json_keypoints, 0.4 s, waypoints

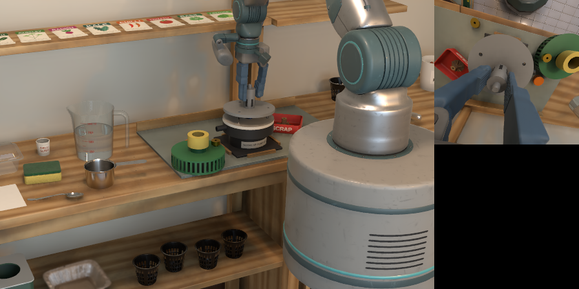R 641 143 163, 2 2 -100, -25 97 1, 31. Base. Camera -1252 514 867, 90 -14 -41, -15 -99 2
{"arm": {"points": [638.5, 140.4, 283.4, 647.7, 118.2, 163.0, 634.8, 167.5, 163.8]}, "base": [0.0, 0.0, 0.000]}

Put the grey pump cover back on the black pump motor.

{"arm": {"points": [638.6, 145.5, 280.7, 646.6, 128.9, 160.4, 636.4, 167.8, 161.1]}}
